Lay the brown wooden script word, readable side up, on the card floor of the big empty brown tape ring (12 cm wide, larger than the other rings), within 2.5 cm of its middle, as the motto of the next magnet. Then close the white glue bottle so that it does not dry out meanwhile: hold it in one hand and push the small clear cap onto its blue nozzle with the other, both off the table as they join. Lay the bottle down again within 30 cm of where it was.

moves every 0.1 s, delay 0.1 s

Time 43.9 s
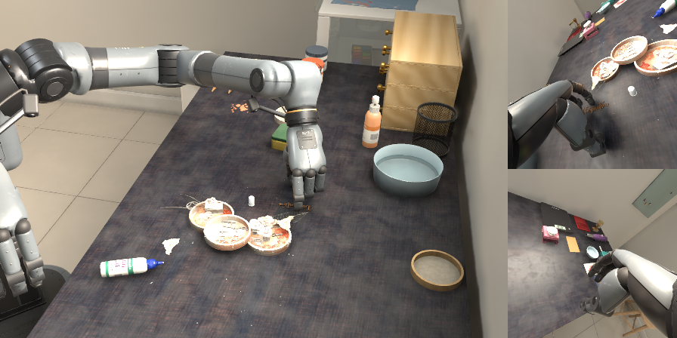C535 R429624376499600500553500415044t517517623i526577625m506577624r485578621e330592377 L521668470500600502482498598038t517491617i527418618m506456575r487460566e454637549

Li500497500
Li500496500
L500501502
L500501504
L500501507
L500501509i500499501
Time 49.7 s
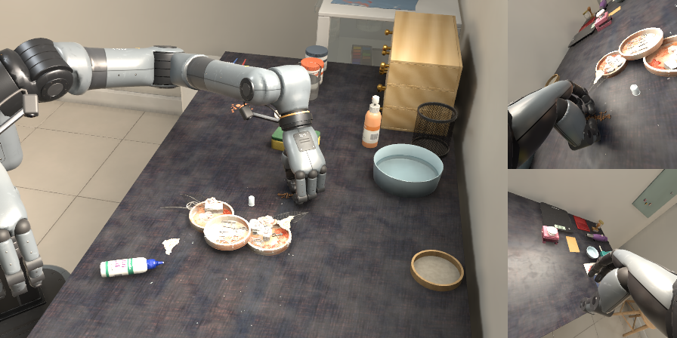C535 R429624376499600500553500415044t517517623i526577625m506577624r485578621e330592377 L522671472500600500466500594000t518467607i525445609m506456575r487460567e450639553

Lt500496500i500504500
Lt500499499i500501499m500500499r500500499
Lt500498499i500502498m500500497r500500497
Lt500498498
Lm500500497r500500497
Lm500500497r500500497
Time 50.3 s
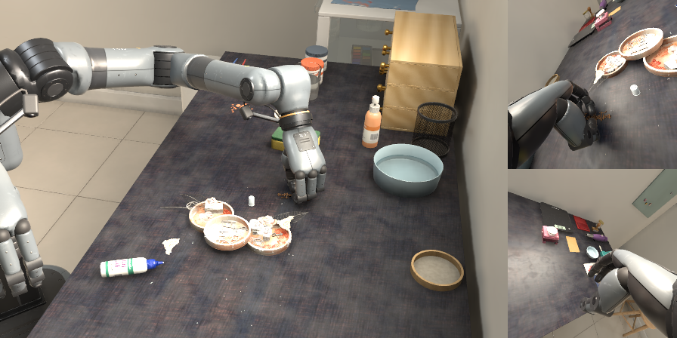C535 R429624376499600500553500415044t517517623i526577625m506577624r485578621e330592377 L522671472500600500466500594000t517467607i525446609m506456573r487460565e450639553

L500501500
Lm500500497r500499498
hold
L500499500
L500496500
L500492500
L500489500
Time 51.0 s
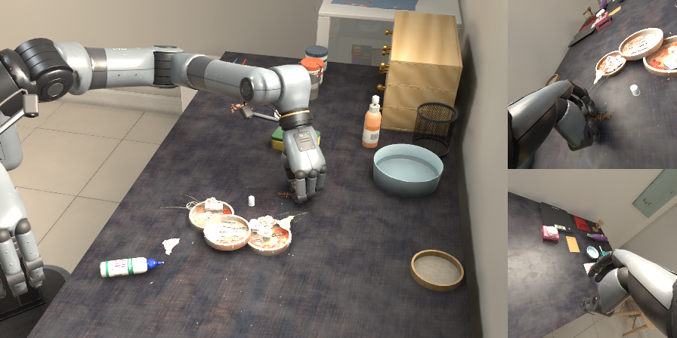C535 R429624376499600500553500415044t517517623i526577625m506577624r485578621e330592377 L522670472500600500466500594000t517467607i525446609m506456569r487459561e450639553

L500489499
L501488499
L503483498
L505478496500499500500
L511479489500495499500
